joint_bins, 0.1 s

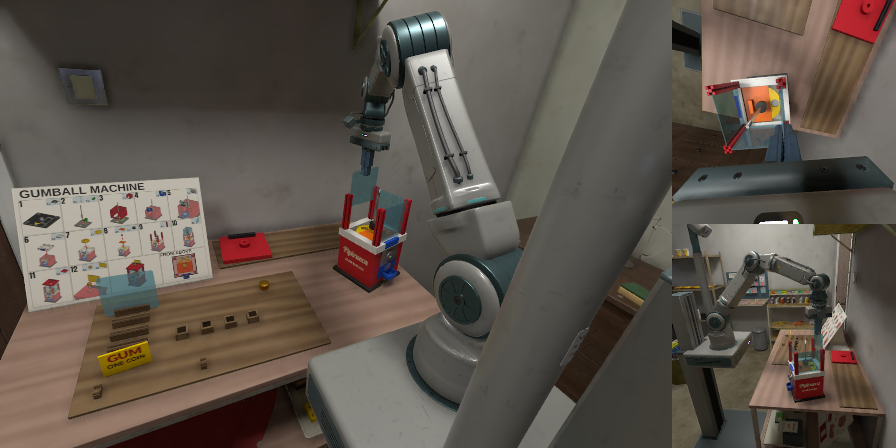R joints -5 36 -30 79 18 70 46, 619 -139 328, 0 0 -100, 95 31 0, 1. Torso joints 597. Base. Camera -167 377 615, 78 -43 -45, -44 -89 9

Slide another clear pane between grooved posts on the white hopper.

128 130 129 132 129 122 127 1 128 128 128 128
